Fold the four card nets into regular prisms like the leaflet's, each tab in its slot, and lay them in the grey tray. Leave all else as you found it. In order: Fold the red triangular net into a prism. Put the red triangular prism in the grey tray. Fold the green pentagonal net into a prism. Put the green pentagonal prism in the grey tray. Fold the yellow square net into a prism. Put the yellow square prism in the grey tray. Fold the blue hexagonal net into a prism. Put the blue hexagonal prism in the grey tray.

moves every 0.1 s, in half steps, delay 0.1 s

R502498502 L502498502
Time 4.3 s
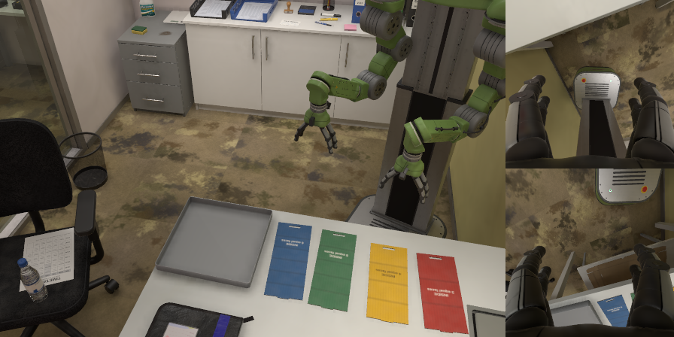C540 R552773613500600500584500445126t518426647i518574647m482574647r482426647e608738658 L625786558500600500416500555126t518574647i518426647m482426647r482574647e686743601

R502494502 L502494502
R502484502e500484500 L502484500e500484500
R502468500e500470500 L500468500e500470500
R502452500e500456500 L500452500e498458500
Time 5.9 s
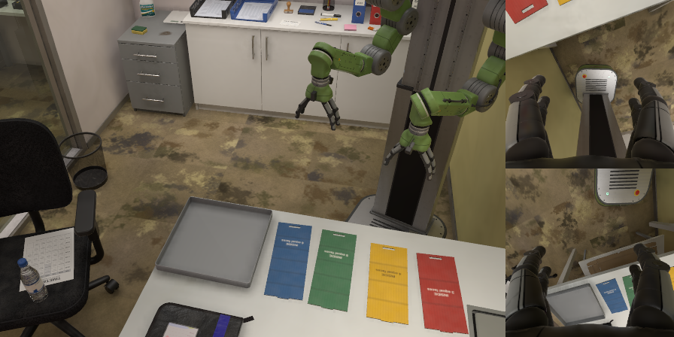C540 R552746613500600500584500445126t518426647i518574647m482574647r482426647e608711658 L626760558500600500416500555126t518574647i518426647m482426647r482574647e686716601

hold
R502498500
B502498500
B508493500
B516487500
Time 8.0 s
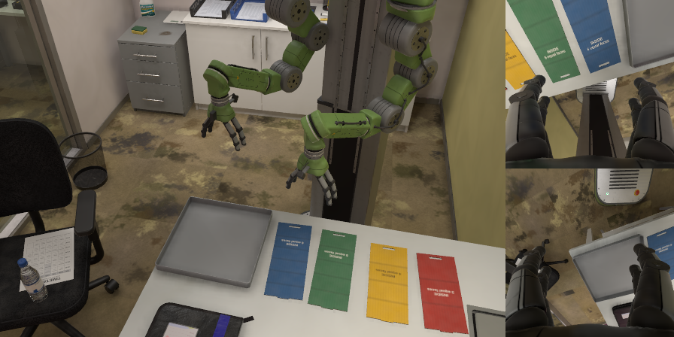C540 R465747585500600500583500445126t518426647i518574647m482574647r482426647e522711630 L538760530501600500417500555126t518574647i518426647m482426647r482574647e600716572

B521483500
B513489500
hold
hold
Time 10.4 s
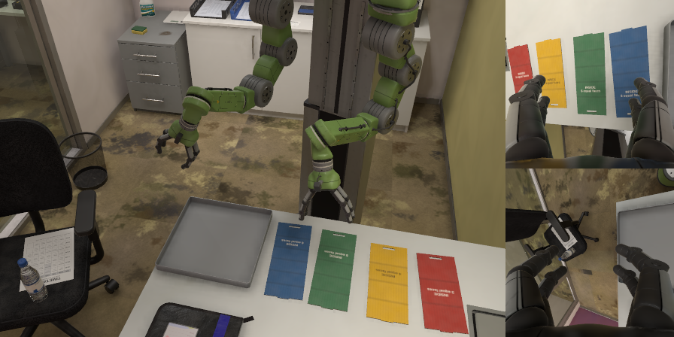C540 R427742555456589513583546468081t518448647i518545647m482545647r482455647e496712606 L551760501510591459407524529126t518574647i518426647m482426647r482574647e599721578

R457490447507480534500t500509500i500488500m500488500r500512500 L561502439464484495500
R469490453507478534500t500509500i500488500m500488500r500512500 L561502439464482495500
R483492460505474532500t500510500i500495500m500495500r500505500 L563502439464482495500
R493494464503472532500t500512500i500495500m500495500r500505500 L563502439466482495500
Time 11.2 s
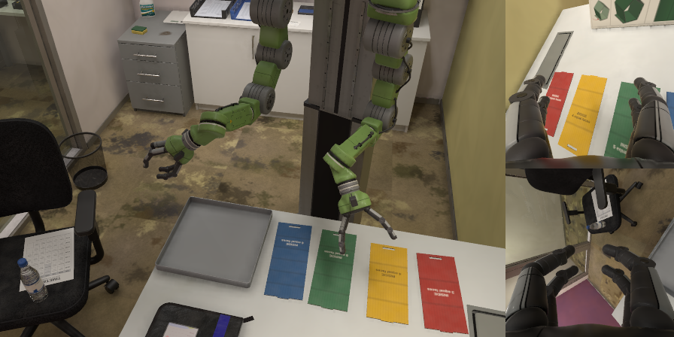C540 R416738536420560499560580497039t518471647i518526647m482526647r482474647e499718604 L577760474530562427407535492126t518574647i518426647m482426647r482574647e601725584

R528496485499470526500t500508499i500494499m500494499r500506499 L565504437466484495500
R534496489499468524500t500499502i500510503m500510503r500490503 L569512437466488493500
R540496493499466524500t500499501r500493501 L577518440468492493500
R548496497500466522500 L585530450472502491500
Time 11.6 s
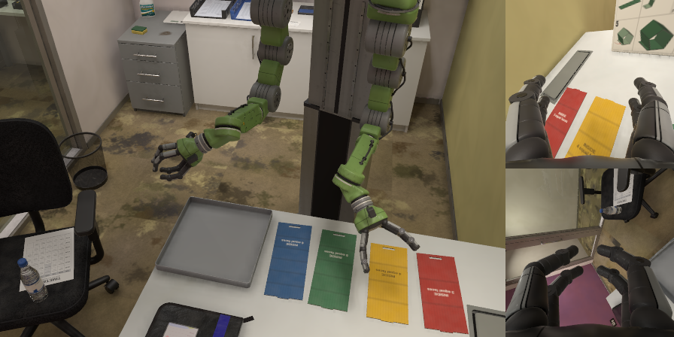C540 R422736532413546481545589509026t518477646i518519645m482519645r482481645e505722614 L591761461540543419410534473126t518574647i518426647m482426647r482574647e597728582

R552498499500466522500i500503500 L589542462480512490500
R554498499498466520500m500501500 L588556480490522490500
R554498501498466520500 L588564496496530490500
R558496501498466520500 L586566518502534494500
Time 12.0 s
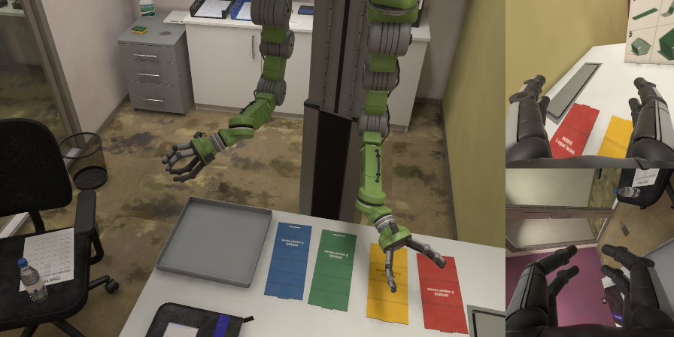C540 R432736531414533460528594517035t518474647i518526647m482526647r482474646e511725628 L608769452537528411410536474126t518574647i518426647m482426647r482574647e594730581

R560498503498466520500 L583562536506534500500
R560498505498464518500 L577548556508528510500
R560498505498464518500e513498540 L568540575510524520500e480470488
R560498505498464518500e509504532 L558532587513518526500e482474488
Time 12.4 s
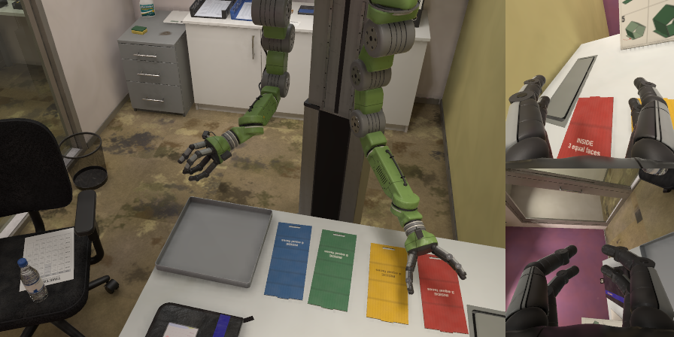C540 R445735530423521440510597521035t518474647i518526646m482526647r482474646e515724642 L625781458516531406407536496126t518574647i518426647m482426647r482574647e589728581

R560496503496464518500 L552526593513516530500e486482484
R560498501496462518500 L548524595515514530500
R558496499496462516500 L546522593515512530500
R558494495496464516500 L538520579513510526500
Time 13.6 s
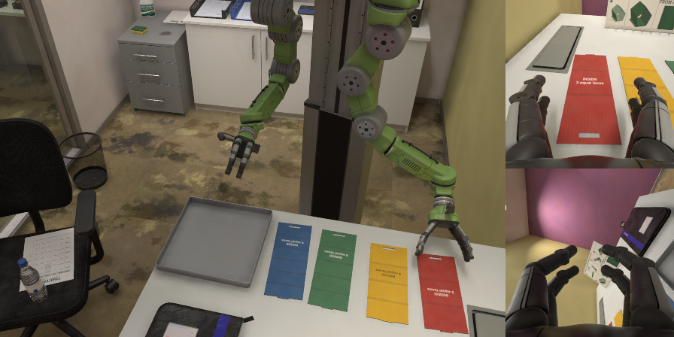C540 R482729525485496401471596501035t518474647i518526646m482526647r482474646e525719656 L641791490485545412401499516126t518574647i518426647m482426647r482574647e590724574

R549484475490462504500
R547482475490462504500
R547480475490460504500
R545480473490460502500
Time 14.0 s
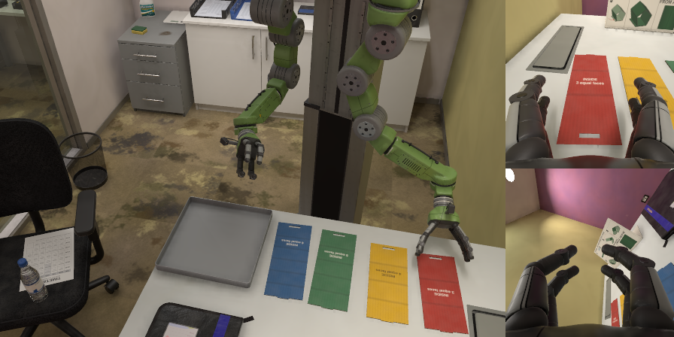C540 R494726521512490401470594486035t518474647i518526646m482526647r482474646e523721649 L641791489485545412401500517126t518574647i518426647m482426647r482574647e590724574

R545482473490462502500
R547482471492462502500
R545480473492462502500
R539482477492468502500
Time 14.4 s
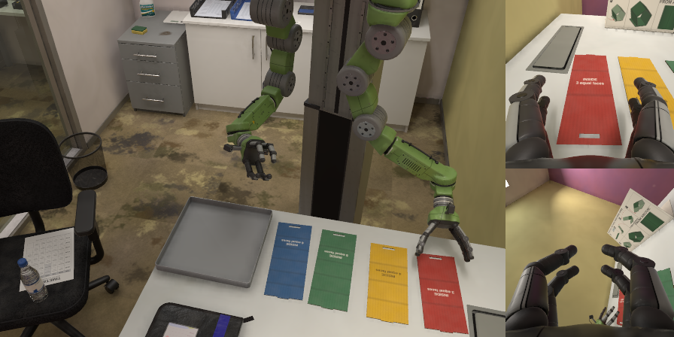C540 R505723516538484409474593473035t518474647i518526646m482526647r482474646e518724640 L641791489485545412401500517126t518574647i518426647m482426647r482574647e590724574

R528488483494476502500
R516492490496486500500
hold
R500498502500498500500
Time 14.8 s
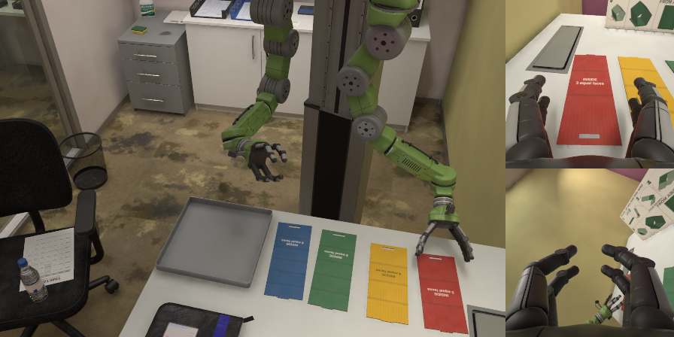C540 R511720512553480418479591464035t518474647i518526646m482526647r482474646e513725632 L641791489485545412401500517126t518574647i518426647m482426647r482574647e590724574

hold
hold
hold
hold
L498512494t500498501i500503501m500503501r500498501
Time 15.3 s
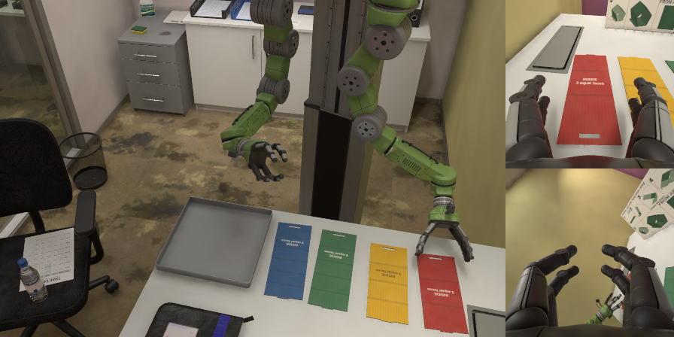C540 R511720512554480418479591464035t518474647i518526646m482526647r482474646e513725631 L641791489485545412401500517126t518574647i518426647m482426647r482574647e590724574

L496528488t500493503i500511504m500511504r500489504
L496544482t500498501i500503501m500503501r500497501
L496552482500502500500t500493502i500510503m500510503r500489503
L496548488t500489502i500518503m500518503r500482503
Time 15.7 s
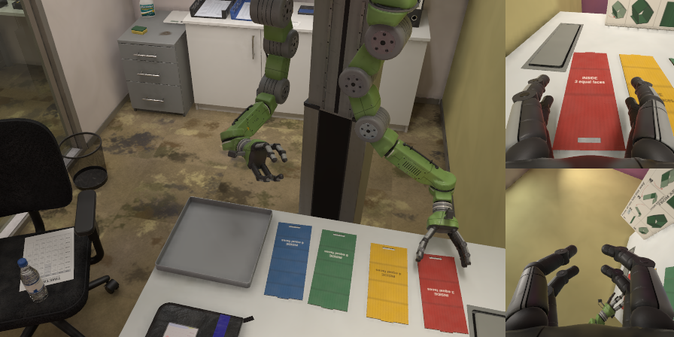C540 R511720512554480418479591464035t518474647i518526646m482526647r482474646e513725631 L641796487485545412401500517121t518570649i518432649m482432649r482568649e593725572

L498536496t500485503i500523504m500523504r500477504
L498524500t500506497i500491496m500491496r500509496
L500516502t500511496i500483495m500483495r500517495
L496516504m500479494r500521494
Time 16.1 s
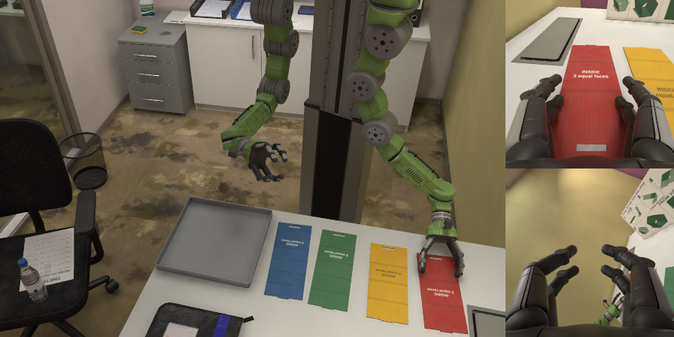C540 R511720512554480418479591464035t518474647i518526646m482526647r482474646e513725631 L641803485484545412402500517095t518559651i518448652m482447652r482553652e598727569

L492514504m500490497r500519494
Lm500497499r500516494
Lr500513495
Lm500501500
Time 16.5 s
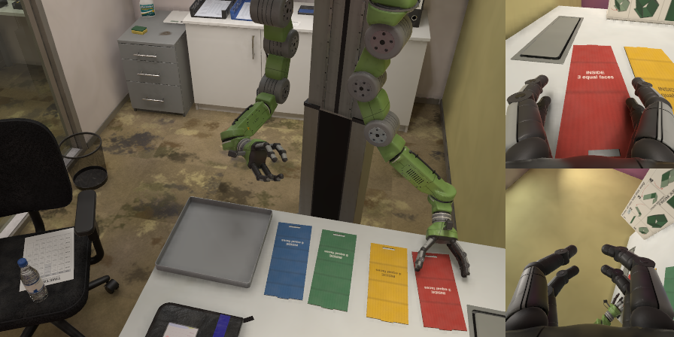C540 R511720512554480418479591464035t518474647i518526646m482526647r482474646e513725631 L641804485484545412401498517125t518571647i518430647m482428646r482571646e600727569

Lm500502501
Lm500503501r500502500
Lr500500501
L494504504m500503501r500499501
L494494504m500503501r500497501
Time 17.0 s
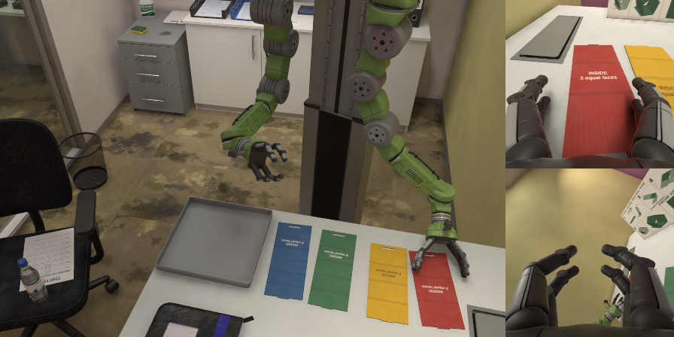C540 R511720512554480418479591464035t518474647i518526646m482526647r482474646e513725631 L641804485484545412401499517126t518571646i518429647m482427646r482578644e599727569

L494484504m500503501r500497501
L490470506500496498500r500497501
L484464512500494498500m500499500r500497501
L478472516498492500500r500497501
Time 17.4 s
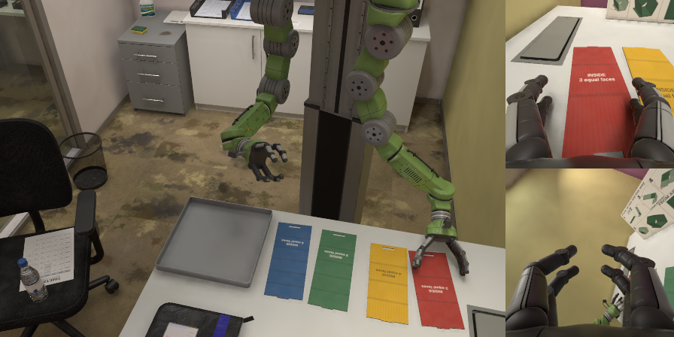C540 R512720512554480418479591464035t518474647i518526646m482526647r482474646e513725631 L640802485485546412401500517126t518571646i518429647m482430647r482575645e596726571

L478484516498490500500
L486494512
Lr500499500
hold
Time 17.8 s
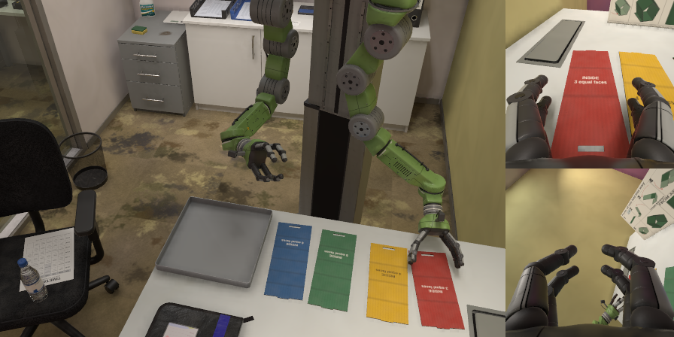C540 R511720512554480418480591464035t518474647i518526646m482526647r482474646e513725631 L636798488490546412401500511126t518571647i518429647m482429647r482572646e588725575

L500500500
hold
hold
hold
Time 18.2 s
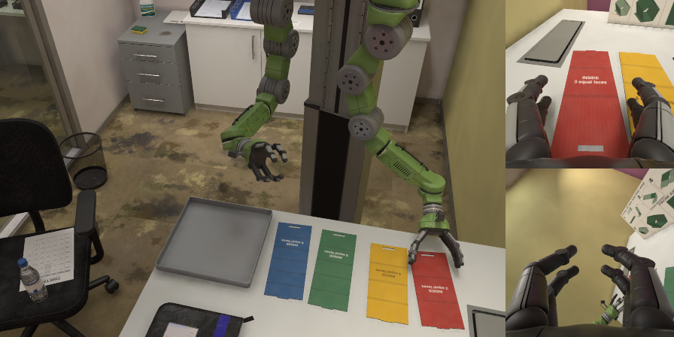C540 R511720512554480418479591464035t518474647i518526646m482526647r482474646e513725631 L636798488490545411401500511126t518571647i518429647m482429647r482571646e588725575

hold
hold
L500498502
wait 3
L518502500500500496500t500503500i500497500m500497500r500503500
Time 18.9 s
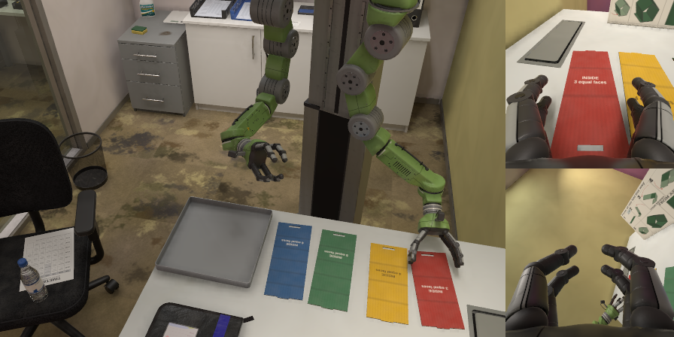C540 R511720512554480418479591464035t518474647i518526646m482526647r482474646e513725631 L636797488490545411401500511126t518571647i518429647m482429647r482571646e587725575

L536506499498500492500
L542516499498500492500m500498500
L532526499500500494500i500499500
L518528500500500496500
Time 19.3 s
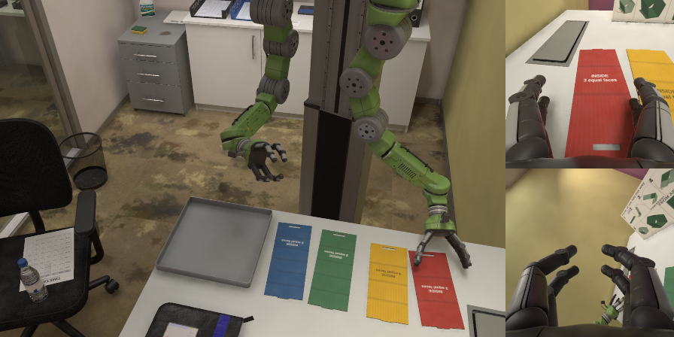C540 R511720512554480418479591464035t518474647i518526646m482526647r482474646e513725631 L642800488492545411401504511126t518574646i518426647m482426647r482574646e591726573

L508520500
L508510500
L514506502r500498501
L520506500
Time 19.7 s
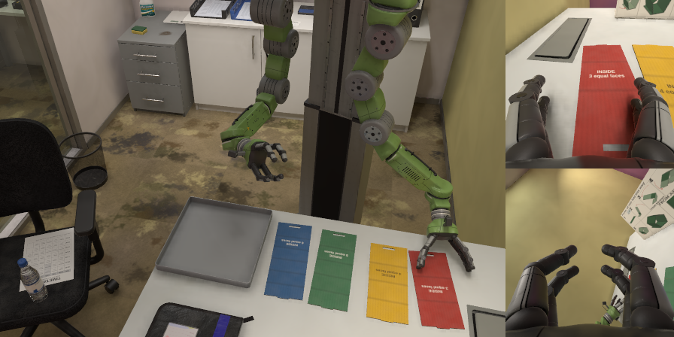C540 R511720512554480418479591464035t518474647i518526646m482526647r482474646e513725631 L645803487492544411401504511126t518574646i518426646m482426647r482578645e596727571

L522502498r500494503
L514490498
L502476500r500490504
L480470504500500500500r500494502
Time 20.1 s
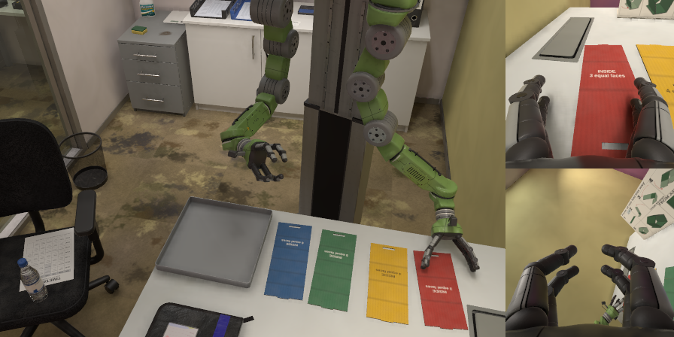C540 R511720512554480418479591464035t518474647i518526646m482526647r482474646e513725631 L648802487492545411401505511126t518574646i518426646m482426647r482575647e599727569

L460472507502500506500r500499500
L456482507500500508500r500502499
L464490505500500506500r500503499
L480496504
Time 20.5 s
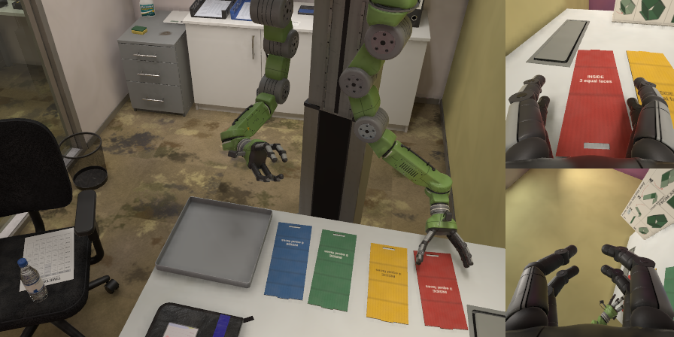C540 R511720512554480418480591464035t518474647i518526646m482526647r482474646e513725631 L641798488491545411401501511126t518574647i518426646m482426647r482572647e592726573

hold
hold
hold
hold
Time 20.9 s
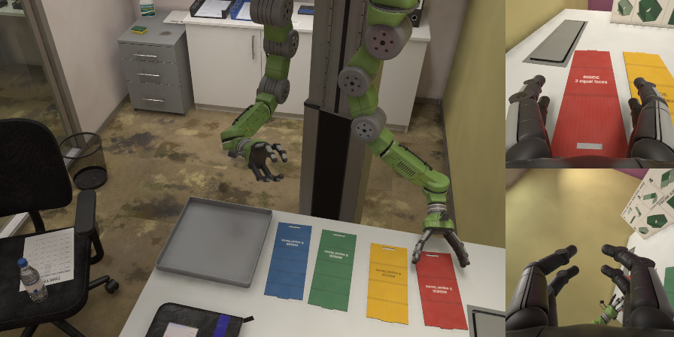C540 R511720512554480418479591464035t518474647i518526646m482526647r482474646e513725631 L639797488490546411401500511126t518574647i518426646m482426647r482574647e590725574

hold
L498512500500504500500t500498501i500503501m500503501r500498501
L498524500500506500500t500493502i500511503m500511503r500490503
L500530500t500498501i500503501m500503501r500498501
L500528502t500493502i500510503m500510503r500490503
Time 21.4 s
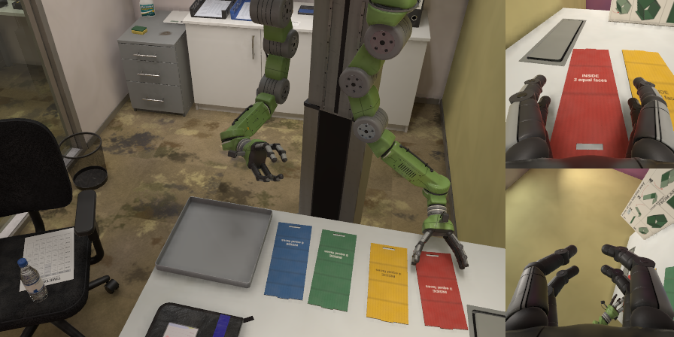C540 R511720512554480418479591464035t518474647i518526646m482526647r482474646e513725631 L639800488488545412401500513126t518572647i518429647m482429648r482572648e592726573

L500522502t500502498i500497498m500497498r500503498
L500516502t500498500i500503500m500503500r500497500
L500508502t500495501i500510502m500509502r500491502
Lt500502499i500496499m500494498r500504498
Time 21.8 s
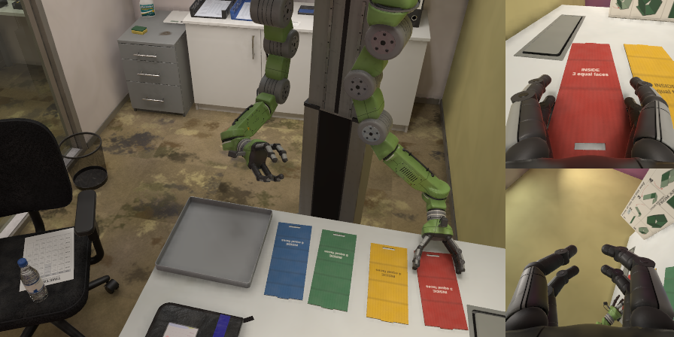C540 R511720512554480418479591464035t518474647i518526646m482526647r482474646e513725631 L640804488488545411401500513120t518569647i518433648m482434648r482568648e595727571

Li500494498m500493497
Lm500492496r500506497
Lm500493497
Lr500506498
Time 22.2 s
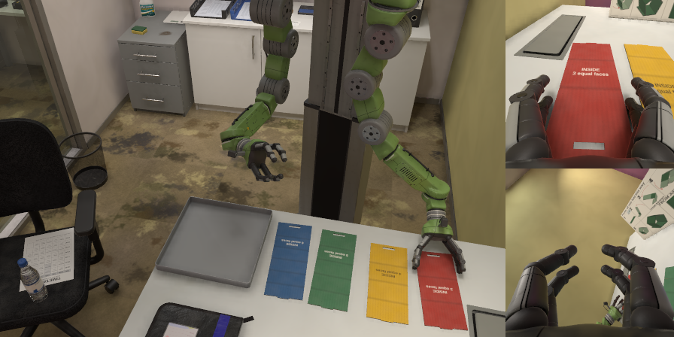C540 R511720512554480418480591464035t518474647i518526646m482526647r482474646e513725631 L640804488488545411401500513124t518570647i518431647m482430647r482569647e595727571

Lm500496499
hold
Lt500496500i500503500m500504500r500498500
Lt500490500i500508500m500511501r500490500
L496502502t500488500i500512500m500515501r500487500
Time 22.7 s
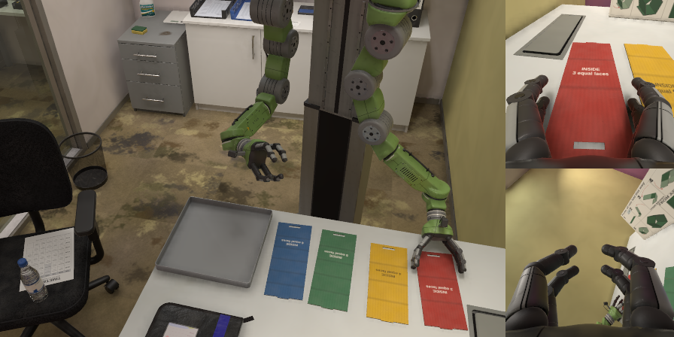C540 R511720512554480418479591464035t518474647i518526646m482526647r482474646e513725631 L640804488488545412401500513122t518569647i518431647m482427645r482572646e595727571

Lt500490500i500511500m500516502r500485501
Lt500494500i500511500m500515501r500485501
Lt500496500i500510500m500502501r500498501
Lt500497500i500505500
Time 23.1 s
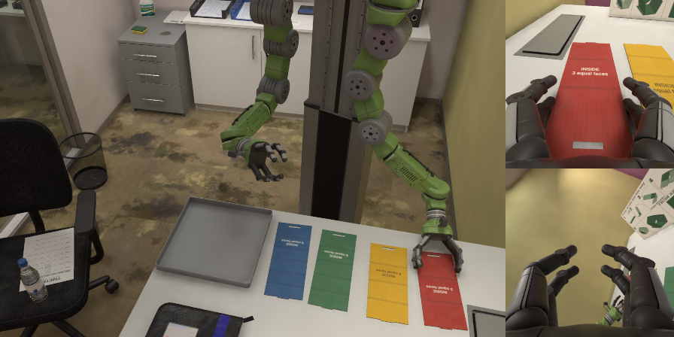C540 R511720512554480418479591464035t518474647i518526646m482526647r482474646e513725631 L639804488488545412401500513096t518557647i518445647m482436645r482563645e595727571

Lt500496500i500504500
Lt500500501i500501500m500505501r500495501
Lt500499501i500511500m500516502r500484502
Lt500490501i500525498m500530502r500470502
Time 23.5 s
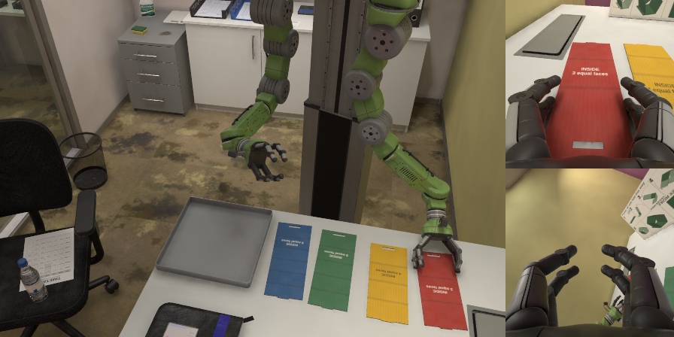C540 R511720512554480418479591464035t518474647i518526646m482526647r482474646e513725631 L639804488488545412401500513089t518554647i518449647m482436646r482564646e595727571

Lt500478500i500537494m500544499r500455499
Lt500475498i500534493m500548496r500451496
Lt500482497i500522494
Lt500497499i500503500m500536497r500463497
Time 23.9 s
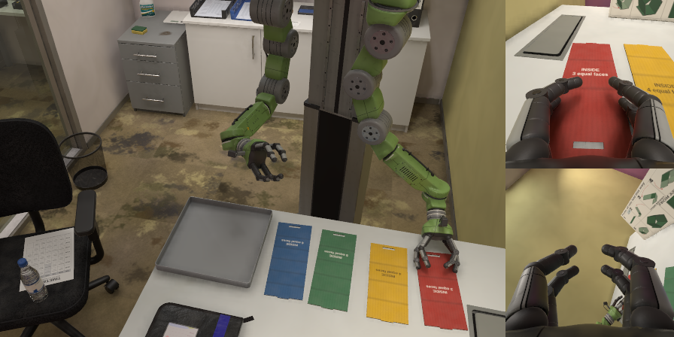C540 R511720512554480418480591464035t518474647i518526646m482526647r482474646e513725631 L639804488488545412401500513030t518532647i518485642m482444647r482557647e595727571

L498506500t500521501i500462506m500507500r500492500
R504496496500506500500 L498498500t500522501m500508499r500491499
R510494490498514500500 L498488502m500509499r500489499
R514492486496524500500 L498472502m500511499r500488499
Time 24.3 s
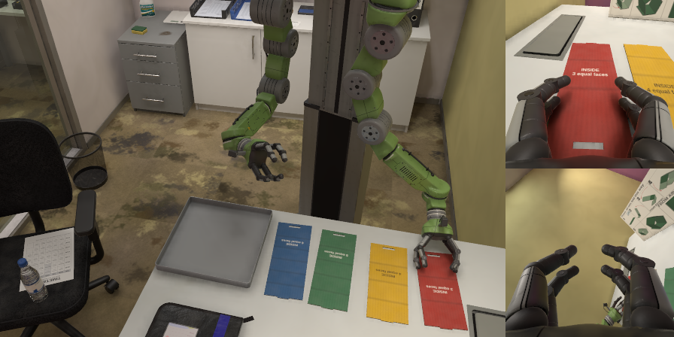C540 R512719512552480417479591465035t518474647i518526646m482526647r482474646e513725632 L639804488488546412401500514074t518547647i518458647m482444646r482557646e594727572

R516488484496528498500 L500458502m500512500r500487500
R518486486496532498500 L496450502498502500500m500514500r500486501
R516486486494532498500 L492444502496504500500m500516501r500484501
R514490488496526498500e496504516 L482440502494508500500m500517501r500483501e480482510
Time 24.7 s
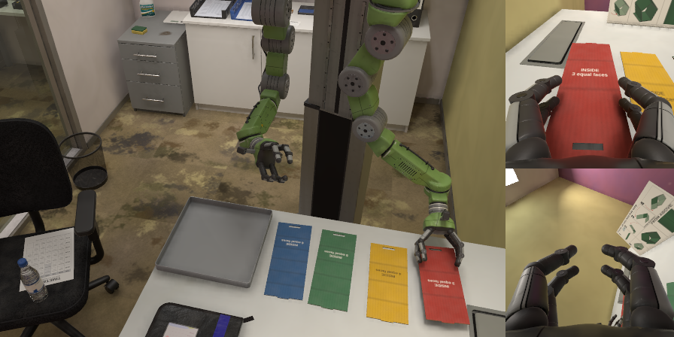C540 R515717508534477409473590467035t518474647i518526646m482526647r482474646e514725638 L639795488487545412401500514084t518550647i518451647m482443645r482557645e590725574

R510494488498520498500e492506510 L470436503490514498500m500518501r500481501
R506498494e494504506 L454434503486522498500m500520501r500480501
Re498502504 L444432503484526498500m500521501r500479501
L438430505482528498500m500523500r500478501
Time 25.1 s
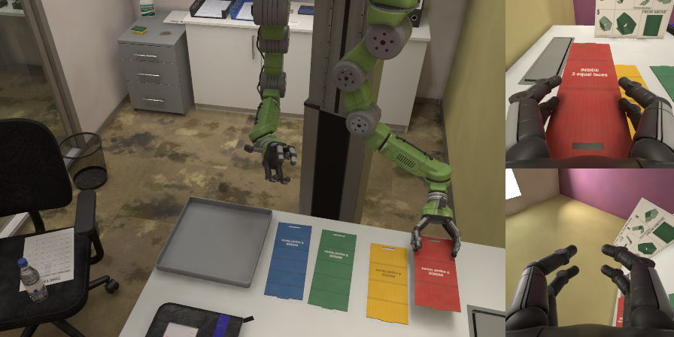C540 R516716506523475406470590469035t518474647i518526646m482526647r482474646e512726641 L632782489478540411403503525084t518550647i518450647m482443646r482556646e585722576

L436432505480530498500m500524500r500477500
L438432505480530498500m500525500r500475500
L438432505480530498500m500526500r500474500
L436432505482530496500m500528500r500473500
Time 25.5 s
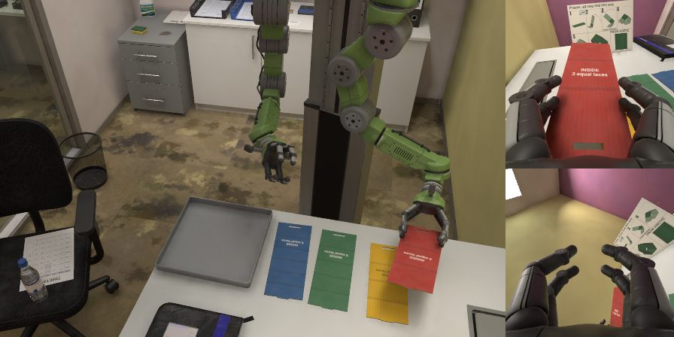C540 R516716506523475406470590469035t518474647i518526646m482526647r482474646e512726641 L618768489462530412410509542084t518550647i518450647m482443646r482556646e581719579

L436432503480532496500m500529499r500472499
L436430503480532498500m500530499r500470499
L436430503480530498500m500531499r500469499
L436432505482530498500m500533498r500468498
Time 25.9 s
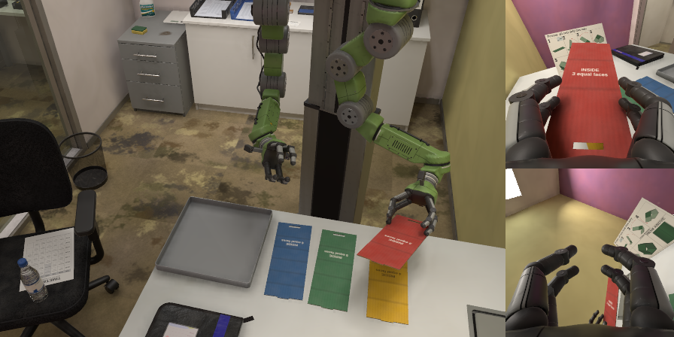C540 R516716506523475406470590469035t518474647i518526646m482526647r482474646e512726641 L605753490445521419421519558084t518550647i518450647m482443646r482557646e579717582

L436430503482530498500m500534498r500467498
L436430503480532498500m500535498r500465498
L436430503480532498500m500536497r500464497
L438432503480530498500m500537497r500463497
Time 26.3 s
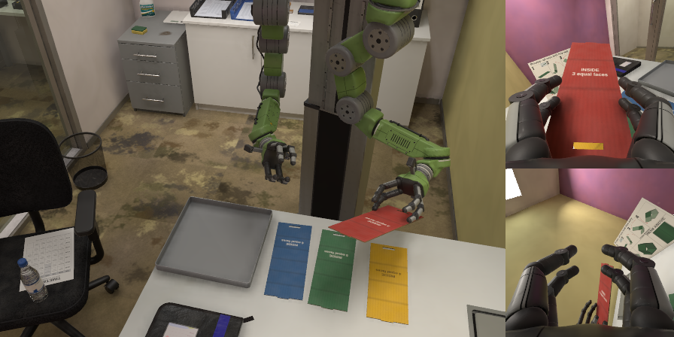C540 R516716506523475406470590469035t518474647i518526646m482526647r482474646e512726641 L591739491430514430435529570084t518550647i518450647m482443646r482557646e579715585

L436430503482530498500m500539496r500462496
L436430505482530498500m500540496r500461496
L436430503482530498500m500541496r500459496
L436430503482530498500m500542495r500458495
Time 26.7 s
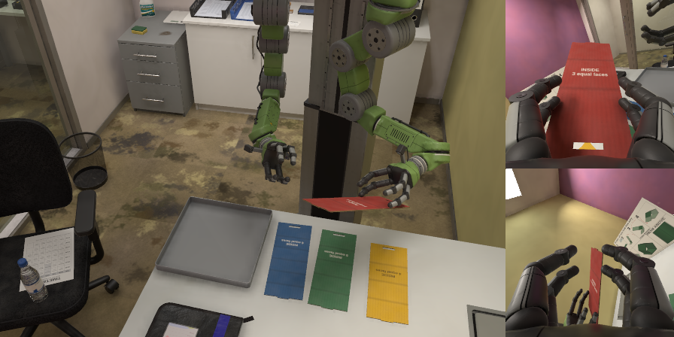C540 R516716506523475406470590469035t518474647i518526646m482526647r482474646e512726641 L578725491418508444451539578084t518550647i518450647m482443646r482557646e581714586

L438432503482530500500m500543495r500457495
L448442503484526500500m500544495
L460456501488518500500m500545494r500456494
L478476502492510500500m500546494r500455494
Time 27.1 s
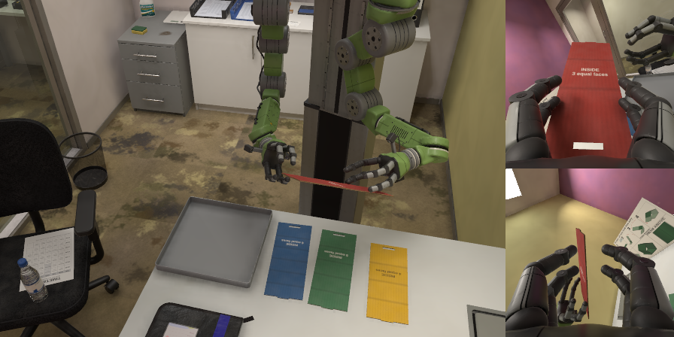C540 R516716506523475406470590469035t518474647i518526646m482526647r482474646e512726641 L566713492409505459467549581084t518550647i518450647m482443646r482557646e586713585

L492490502m500547494r500454494
hold
Lr500453494
hold
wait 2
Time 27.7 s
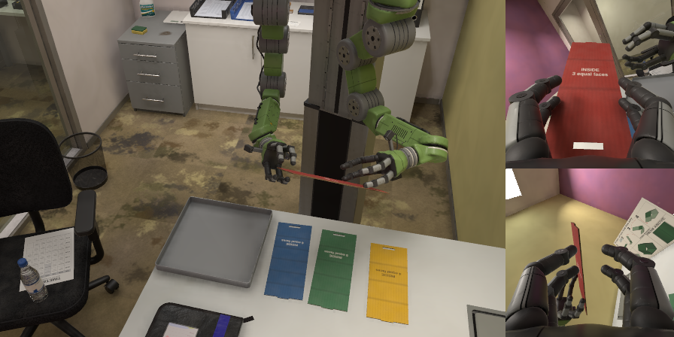C540 R516716506523475406470590469035t518474647i518526646m482526647r482474646e512726641 L564711492408504462469550580084t518550647i518450647m482444646r482557646e587713584

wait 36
R504496496494498500500t500504500i500496500m500495500r500503500
R506492490486496500500t500505500i500495500m500494500r500504500
R508490484478494498500t500505500r500504500
R508488480474492497500t500505500i500495500m500494500r500504500
